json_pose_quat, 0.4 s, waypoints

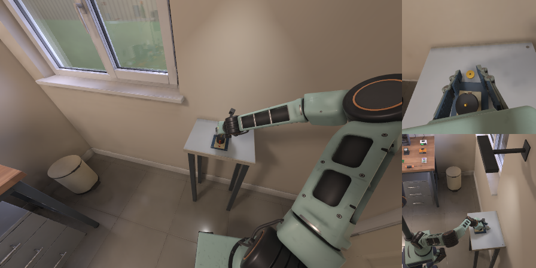R 629 94 46, 70 10 -71, 15 -99 1, 45. Base. Camera 3 146 584, 73 9 -68, 13 -99 0
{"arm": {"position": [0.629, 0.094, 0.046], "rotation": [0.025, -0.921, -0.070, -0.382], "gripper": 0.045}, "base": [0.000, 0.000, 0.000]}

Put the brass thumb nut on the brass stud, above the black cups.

{"arm": {"position": [0.636, 0.095, 0.026], "rotation": [0.024, -0.921, -0.071, -0.383], "gripper": 0.041}}
